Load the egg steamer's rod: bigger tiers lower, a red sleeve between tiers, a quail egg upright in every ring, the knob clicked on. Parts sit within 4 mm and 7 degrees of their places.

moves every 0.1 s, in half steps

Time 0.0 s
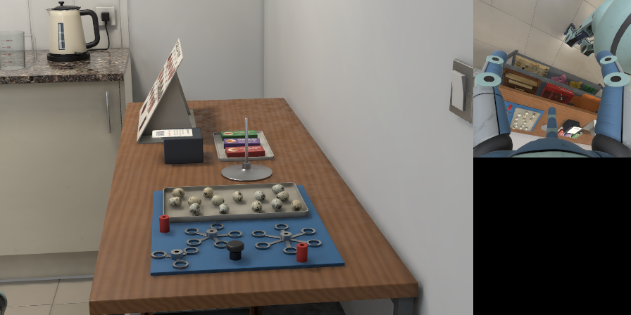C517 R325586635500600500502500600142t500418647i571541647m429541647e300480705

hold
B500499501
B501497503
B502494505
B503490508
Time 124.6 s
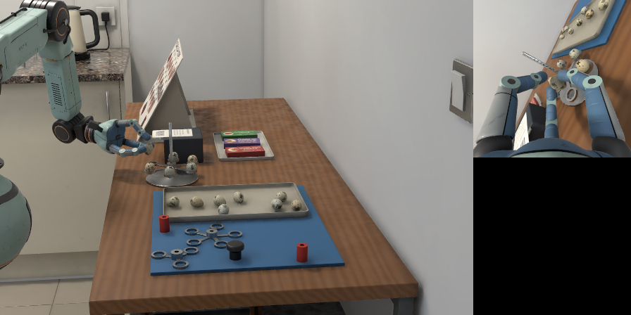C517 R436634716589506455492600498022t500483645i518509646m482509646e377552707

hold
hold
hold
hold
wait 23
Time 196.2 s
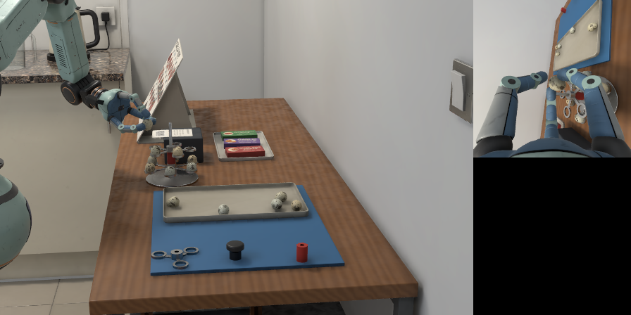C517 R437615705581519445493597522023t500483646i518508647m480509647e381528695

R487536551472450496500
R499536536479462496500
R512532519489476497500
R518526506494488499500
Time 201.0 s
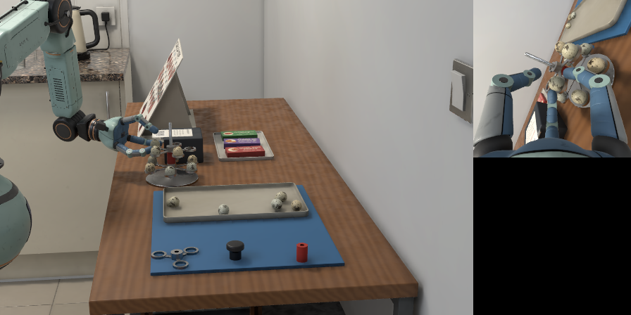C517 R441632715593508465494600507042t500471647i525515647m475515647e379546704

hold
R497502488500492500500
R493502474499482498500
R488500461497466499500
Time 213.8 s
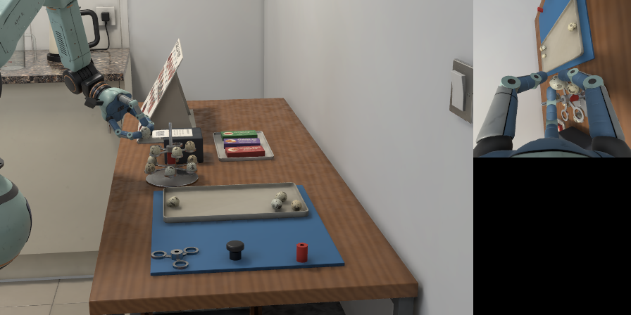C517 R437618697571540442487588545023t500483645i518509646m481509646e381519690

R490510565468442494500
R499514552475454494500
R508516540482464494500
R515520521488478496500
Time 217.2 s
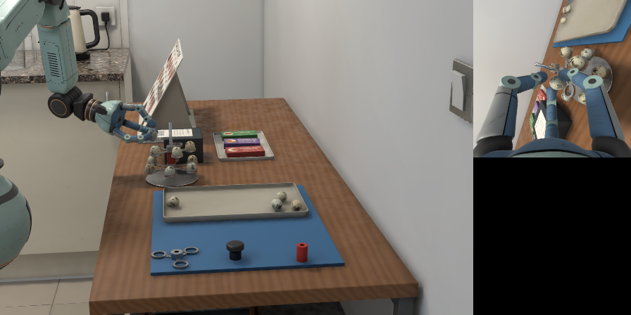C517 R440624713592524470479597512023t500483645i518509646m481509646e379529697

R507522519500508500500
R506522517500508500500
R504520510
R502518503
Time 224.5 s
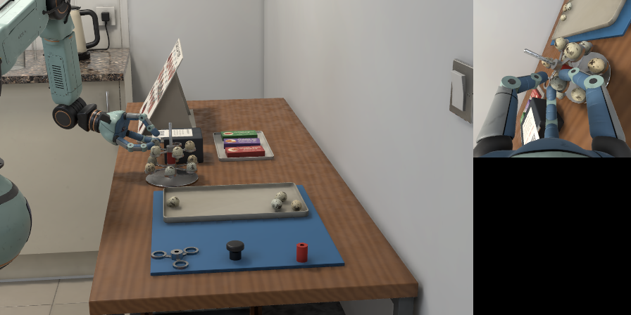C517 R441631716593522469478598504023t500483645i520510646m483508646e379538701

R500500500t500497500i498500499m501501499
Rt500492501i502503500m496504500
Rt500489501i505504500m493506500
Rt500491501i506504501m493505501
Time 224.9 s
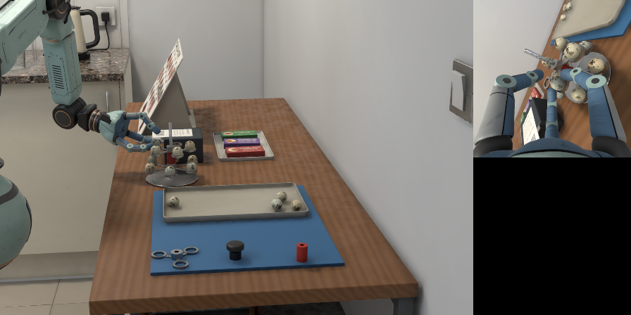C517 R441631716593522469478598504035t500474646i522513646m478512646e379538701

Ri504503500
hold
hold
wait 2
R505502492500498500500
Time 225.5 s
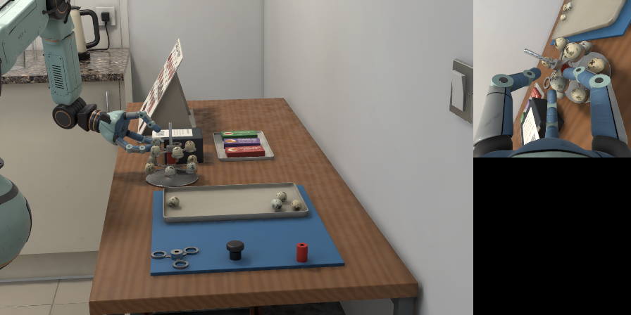C517 R441631716593522469478598504042t500471647i525515646m475514647e379538701

R507504481501492497500
R497504469501478494500
R485502460501464490500
R482502452502456487500
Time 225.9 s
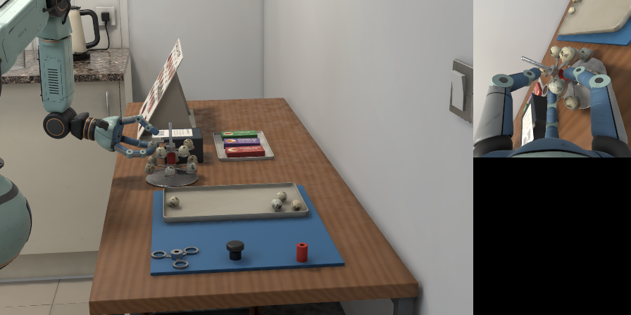C517 R440631710598517489483599501042t500471647i525515646m474514647e380536700

R490502445503450486500
R501502445503450486500
R508502448502454487500
R502500461501466490500
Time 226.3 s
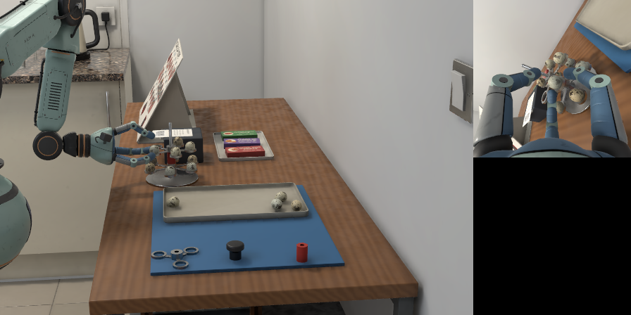C517 R439632699597508524493600498042t500471647i525515646m474514647e389541699

R491496475501478494500
R470490481
R454486479499500498500t500501500m501500500
R461484475491512501500t500504499i496498499m505497498
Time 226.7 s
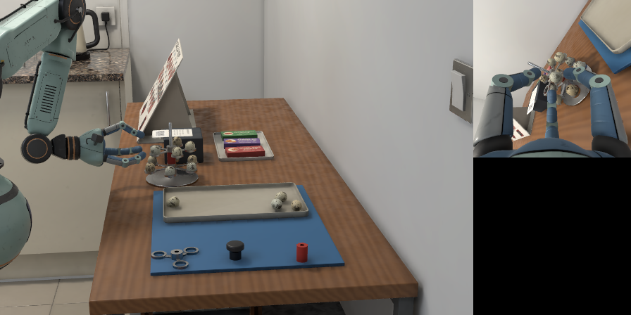C517 R432629695595506530494600497042t500471647i525515646m475514647e388544701

R481484469482524504500t500502500i498499500m502499500
R501484460472536512500t500503499i496498499m504498499
R515486451466546521500t500500501i500500501m499501501
R521488447463552532500t500499500
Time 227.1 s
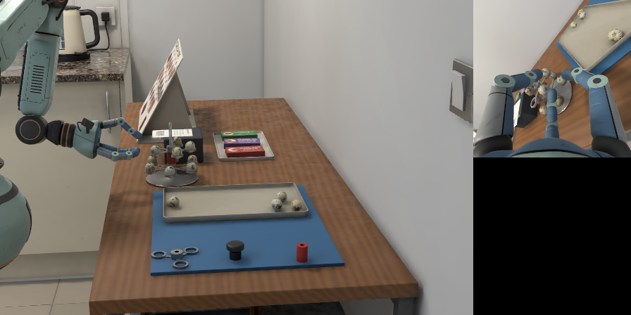C517 R433626684598521499479596479036t500474647i523513646m478513646e381530697

R526492447465556543500
R532494450473552552500
R537494449480548559500
R540498447493540565500
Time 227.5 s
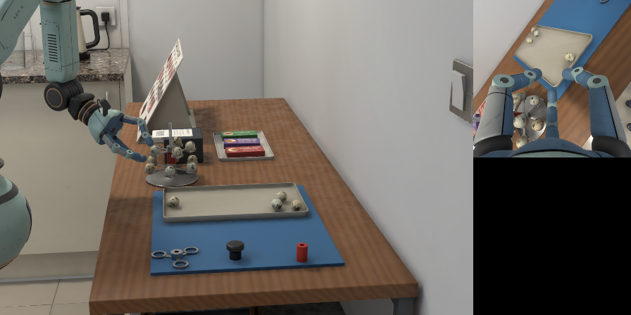C517 R439626671575552459436574479038t500473646i523514647m477514647e387511680

R545502444510534569500
R551508438528522568500
R554518436543512558500
R553536441551500541500
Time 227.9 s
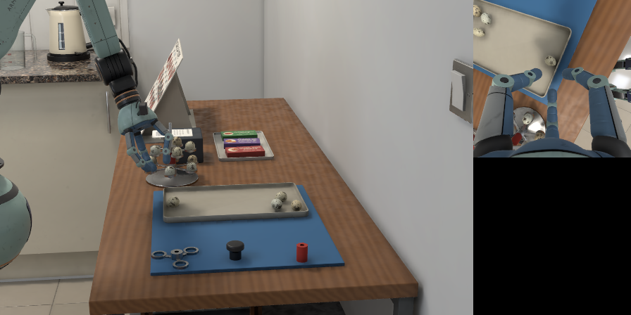C517 R449631657536588468408539503038t500473646i523514647m476514647e397498655

R549548451551494525500
R533546470535494511500
R516538488518496503500
R503524498
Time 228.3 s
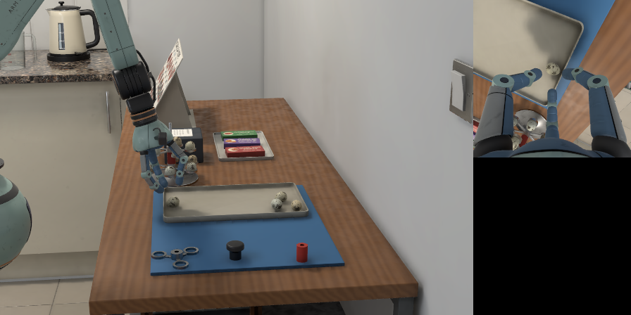C517 R455640652530595490405531507038t500473646i523514647m476514647e406500645

hold
hold
hold
hold
R514508496501498502500
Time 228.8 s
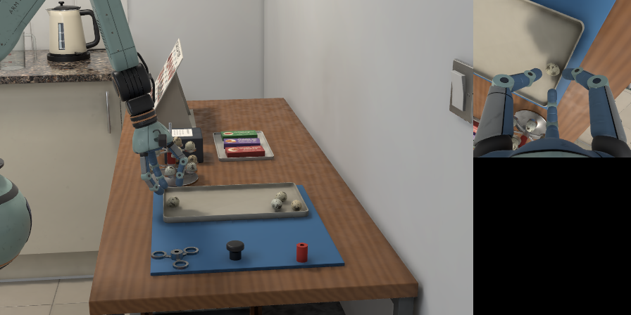C517 R455641652530595490405531507038t500473646i523514647m476514647e407500645

R526518493
R529524494
R523524495
R512524497
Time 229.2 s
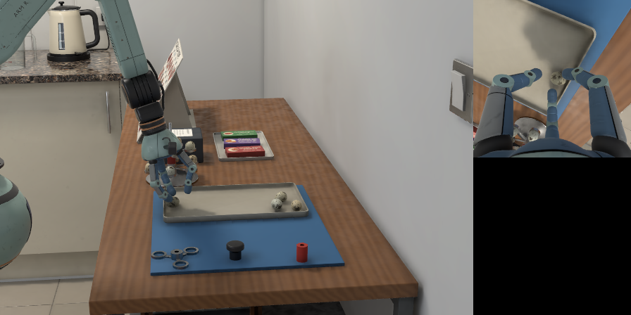C517 R461645650530595491405530507038t500473646i523514647m476514647e413505645

R504520500
R500512500
R500504500t500505500i494496500m506497500
Rt500503500i498498499m502499499
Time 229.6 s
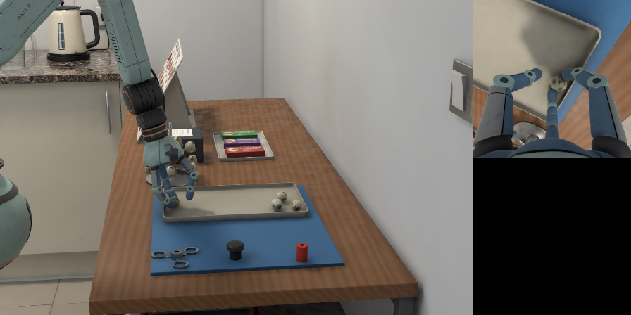C517 R461648650530595491405531507036t500474646i522513647m477513647e415507646

R500498500t500503499i495497498m505497498
Rt500504500i495497500m505497500
R500498500i497498501m503498501
Rt500503501i502501501m498501501
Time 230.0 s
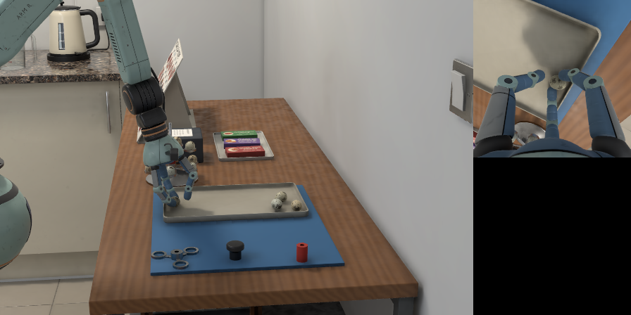C517 R461648650530595491405531507026t500479646i519510647m481510647e415507646

Rt500504501
Rt500505500
Rt500502499i493497498m507496498
R500492500t500501499i491496498m508496498
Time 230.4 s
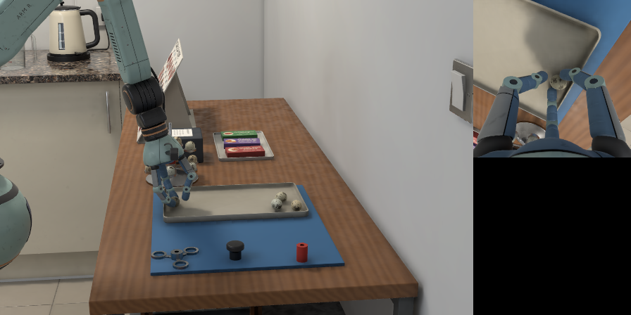C517 R461648650530595491405531507025t500483647i519511647m480511647e415507646

R500484500t500501500i495498500m505498500
R500482500t500503499i497499498m503500498
R500486500t500503499i496499498m504499498
hold
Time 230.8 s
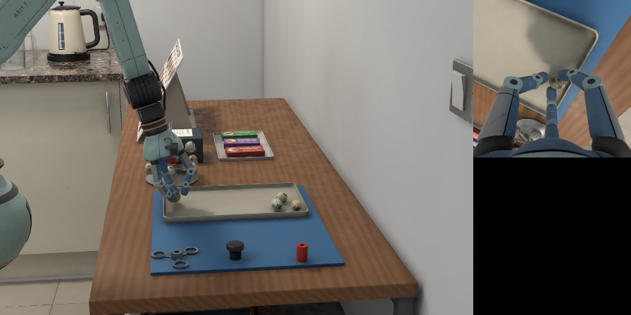C517 R461645650530595491405530507021t500485645i518509647m482509646e412504645

R500498500
hold
hold
hold
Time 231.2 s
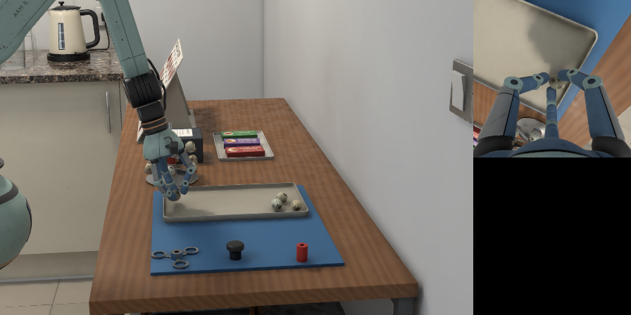C517 R461644650530595491405530507020t500486645i518509647m482509646e412504645

R501482502497500499500
R500462504494500499500
R489442521488502496500
R476430541480502491500
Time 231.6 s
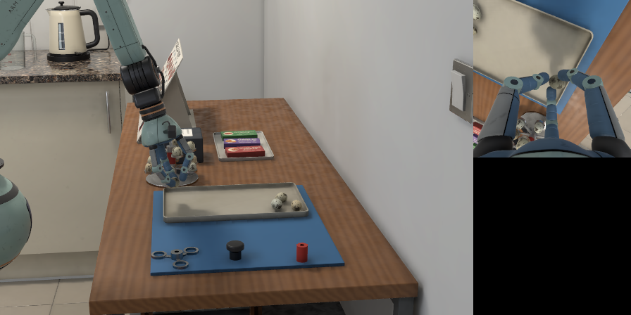C517 R460635653532594484406533505020t500486645i518509647m482509646e406500645

R457426564472502485500
R445432583468504475500
R439442596469502465500
R438452602472498454500
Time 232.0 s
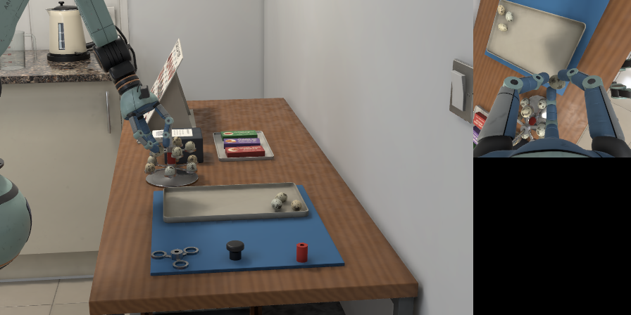C517 R449620671550579464415553497020t500486645i518509647m482509646e392496655

R438464606481494443500
R440476608490488438500
R443486610501484436500
R449494611509480438500
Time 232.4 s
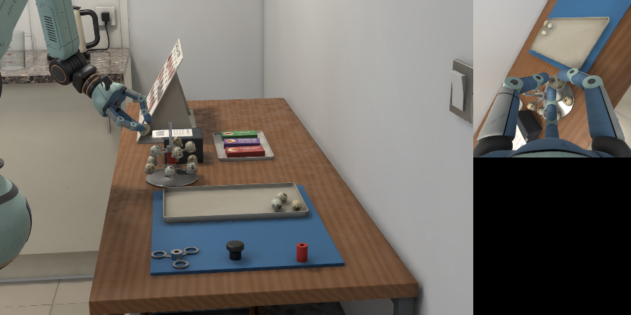C517 R437614695582546467448584488020t500486645i518509647m482509646e381505676

R465508599512480448500
R483522579513482459500
R506534555514484470500
R523542533512488478500
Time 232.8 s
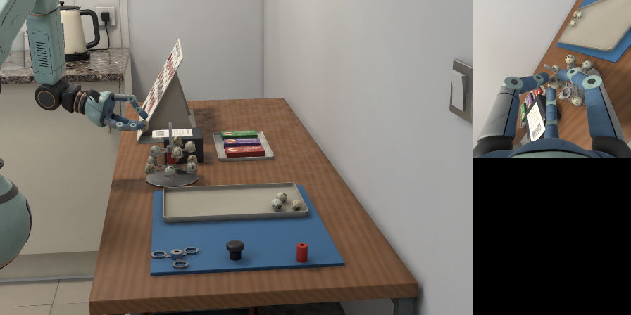C517 R435618711595523481475596491020t500486645i518509647m482509646e375520692

R529540513508492486500
R526530500
R515516498
R506506499500498500500
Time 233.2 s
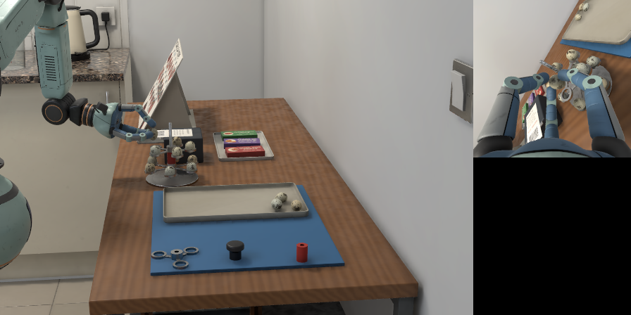C517 R440623712597519483480598493020t500486645i518509647m482509646e378528697

hold
hold
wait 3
R501508509502504499500
R502518518502506499500
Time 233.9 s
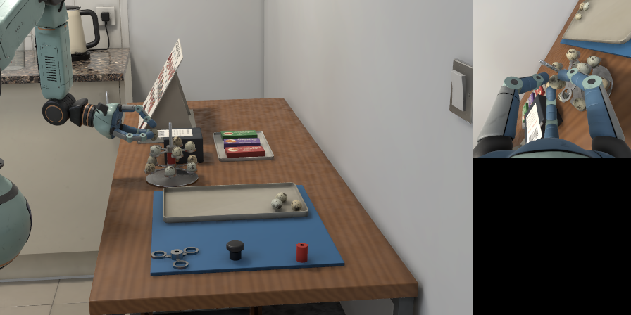C517 R440623712597519484480598493020t500486645i518509647m482509646e379529697

R504522521500506500500
R504524518500506500500
R502520511
R500516504
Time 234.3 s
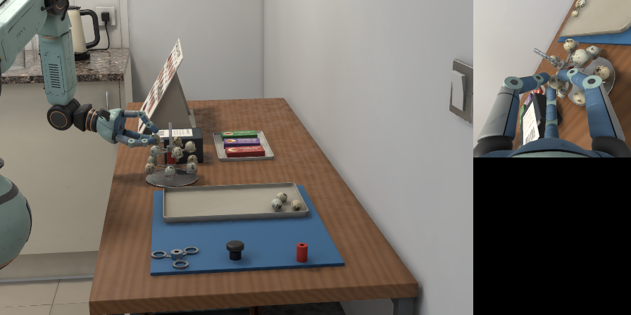C517 R441628716596518479480598495020t500486645i518509647m482509646e379535700

R499516503
R500514500
R500508500
hold
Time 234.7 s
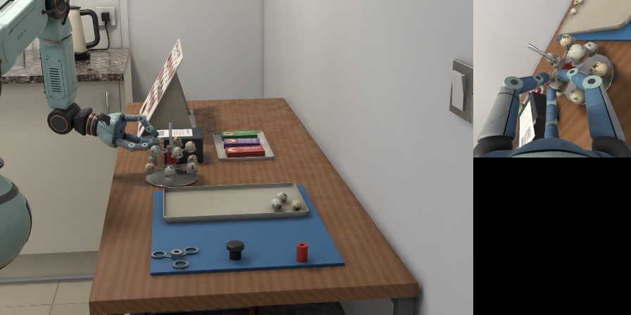C517 R441631716596518479480598495020t500486645i518509647m482509646e379538701

Rt500496501i499501499m501501499
Rt500490501i504504500m497504500
Rt500486501i507505500m494505500
Ri507505500m494505500
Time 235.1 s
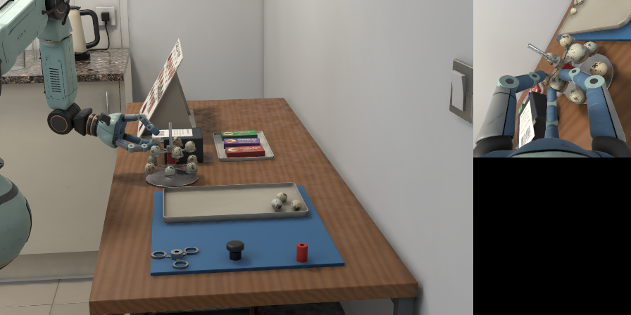C517 R441631716596519479480598495031t500477646i521512646m479512646e379538701

Ri504503500
Rt500498500
hold
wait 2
R500500500505502492500
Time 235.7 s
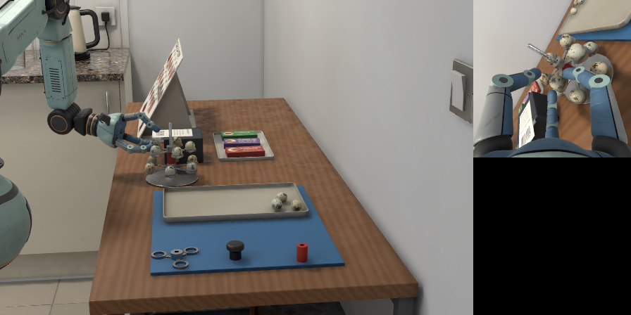C517 R441631716596519479480598495042t500471646i525514646m475515646e379538701

R502500499508502486500
R502500499508502483500
R502498499508502483500
R500500500505500490500
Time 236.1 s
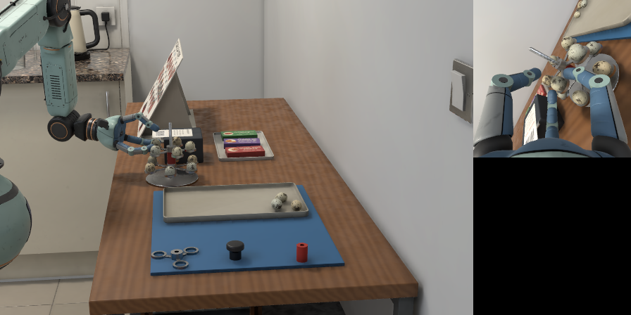C517 R441631716597509478491600501042t500471646i525515646m475515646e379543703

R500500500t500506500i495497500m504497500
Rt500512500i490494500m509494500
R500498500t500512500i490494500m509494500
R500498500t500505500i496497500m508495500
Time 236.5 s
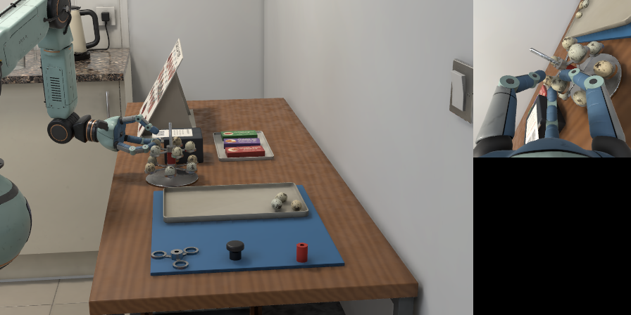C517 R441630716597507479493600502028t500479647i519511647m480511646e379543703

Ri498499499m501500500
Rt500501499i495498497m503499498
Rm503500498
hold
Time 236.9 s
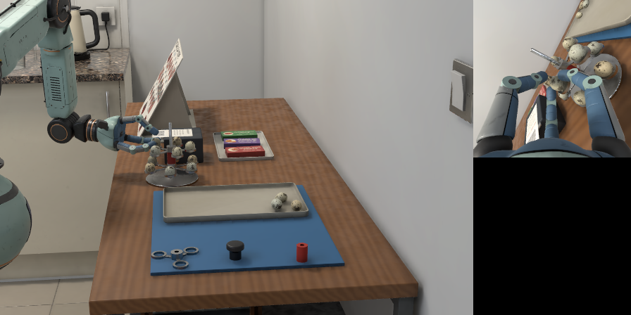C517 R441630716597507479493600501023t500483646i518509646m481509646e379543703

R500498500
R501484497
R499470494501502497500
R496466486502504496500
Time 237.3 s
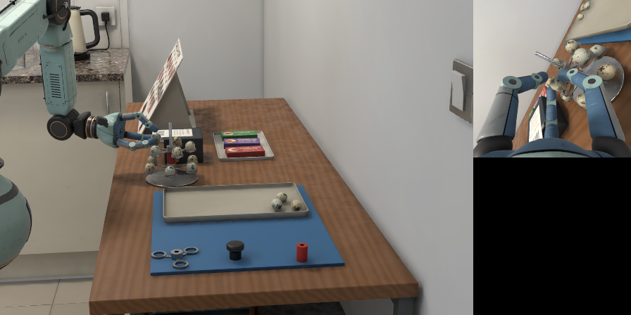C517 R441627716597507478494600502022t500484646i518509646m481509646e379540702

R495472480501504494500
R498484485
R499496494
hold
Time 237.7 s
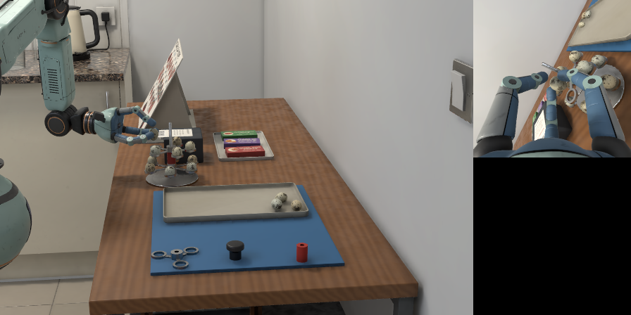C517 R440623713597505477496600502022t500484646i518508646m481509646e378538701

hold
hold
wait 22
R502514511503498498500
R504526518507496496500
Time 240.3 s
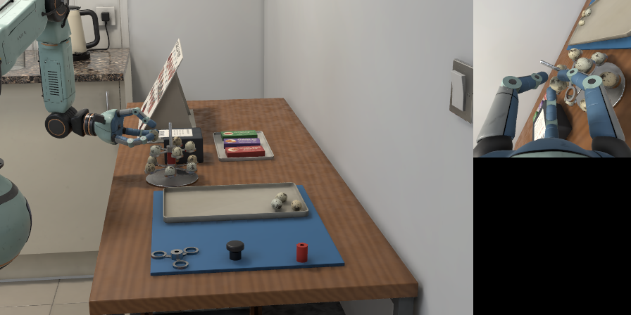C517 R440625714597504478497600504022t500484646i518508646m481509646e378539702

R503528517505496497500
R501524509503496498500
R500522504
R500520500
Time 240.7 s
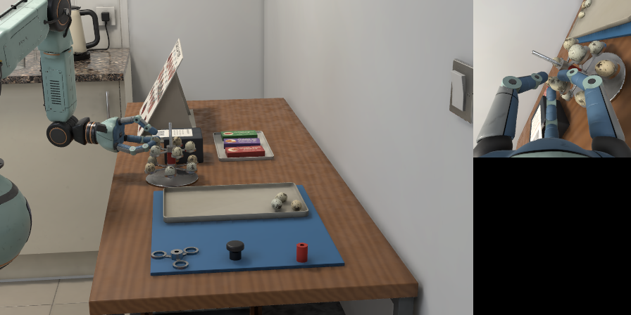C517 R440630716598503480498600506022t500484646i518508646m481509646e379545704

hold
hold
R500500500t500497500i499501499m502501499
Rt500491501i504504500m497503500
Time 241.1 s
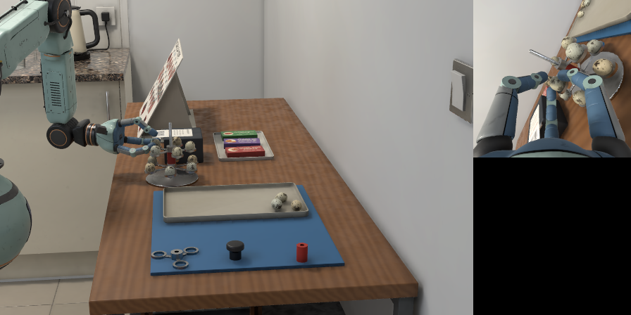C517 R440631716598503480498600506023t500483646i518509646m480510646e379546704

Rt500488501i507506501m495505500
Ri507505501m494505500
Rm496503500
Ri502501500
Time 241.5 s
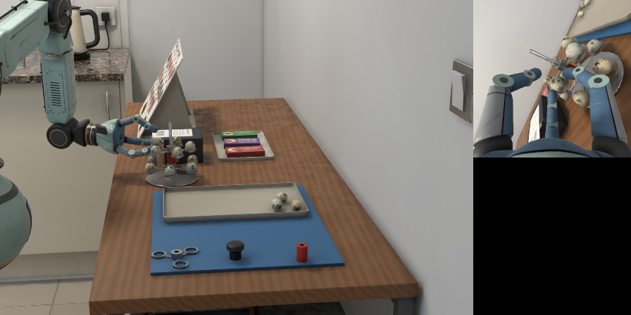C517 R440631716598503480498600506041t500472647i525514647m475514646e379546704

hold
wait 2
R483496503
R464490506t500501500i499500500
R454482505501504502500t500504499i495497499m504498499
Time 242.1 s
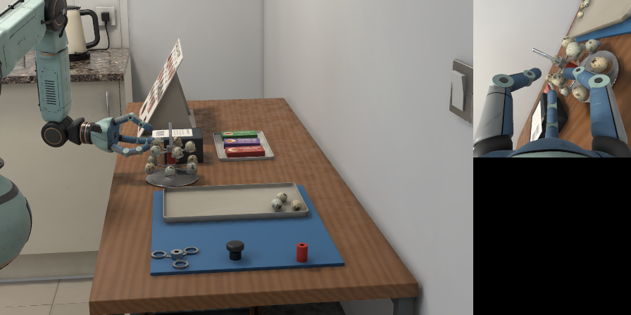C517 R437630717598503480498600506042t500471647i525514647m475515646e376545705

R455476500501508502500t500503500i498499500m503498500
R468470487503512501500t500503499i497498499m503498499
R485462472506520501500t500500501i500500501m501499501
R508452453509528504500
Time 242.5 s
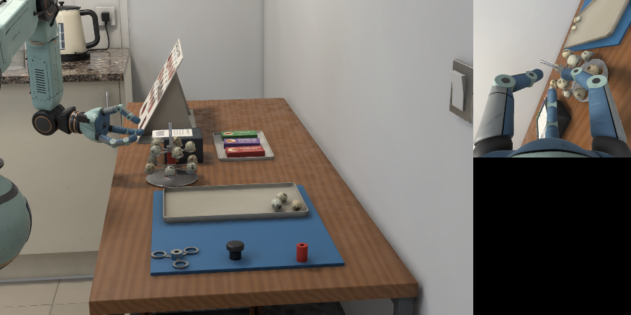C517 R430622712595505469498599510035t500475646i522513646m478513646e371539703

R528446436512536504500
R548442418515546505500
R563442407518554506500
R570448400522562505500
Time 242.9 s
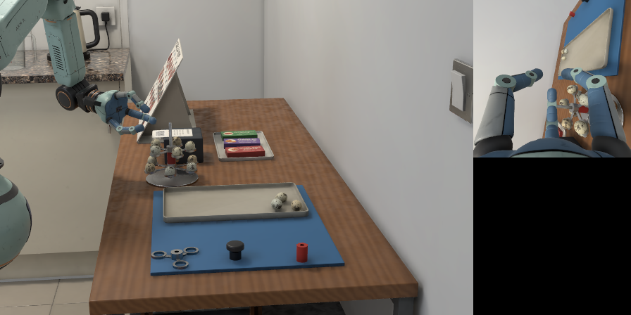C517 R440610692578515439499597523036t500474647i522513647m478513647e382525694

R576454399526566505500
R581462399529566501500
R584466396531568500500
R587474397532570499500
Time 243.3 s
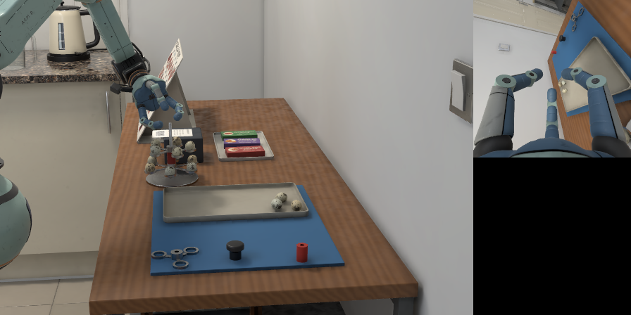C517 R456603669539533414515590541036t500474647i522513647m478513647e398516678

R587480397536570497500
R587484397536568494500
R588490394536566490500
R588498394537566487500
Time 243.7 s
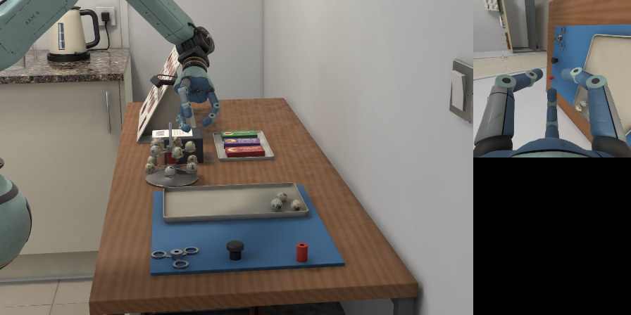C517 R471601648501553415540577549036t500474647i522513647m478513647e414515661

R588502394537564484500
R588508394538564481500
R587514393537562477500
R585520391535560474500
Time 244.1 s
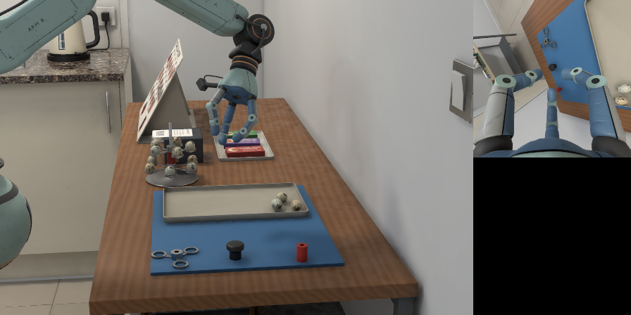C517 R489603625474577441573556540036t500474647i522513647m478513647e429520642

R584526392534558472500
R583536395533554470500
R581544396531552469500
R579552400527550467500
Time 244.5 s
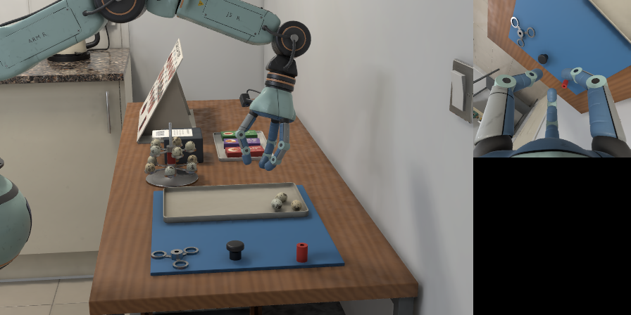C517 R509612600476594478596527511036t500474647i522513647m478513647e439531621

R575558404525544468500
R567566414522538470500
R558572427516534473500
R546574446511526477500
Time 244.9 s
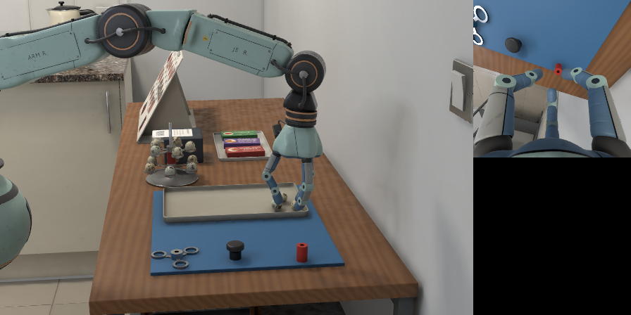C517 R523626582493600497599507485036t500474647i522513647m478513647e444545604

R532568464507520481500
R517558482504512488500
R506544494503504493500
R501526502
